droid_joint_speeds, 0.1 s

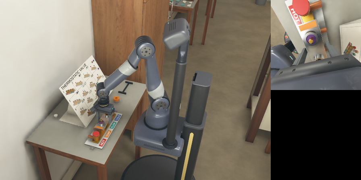R joints -27 21 113 0 47 -62, 349 149 75, 0 -1 -100, 100 -1 0, 66. Torso joints 485. Base. Camera -205 1280 1218, 25 -77 -59, -95 -32 3

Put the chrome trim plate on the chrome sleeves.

[0.01, 0.02, 0.01, 0.00, 0.01, -0.02, 0.39, 0.001, 0.000, 0.000, 0.00]
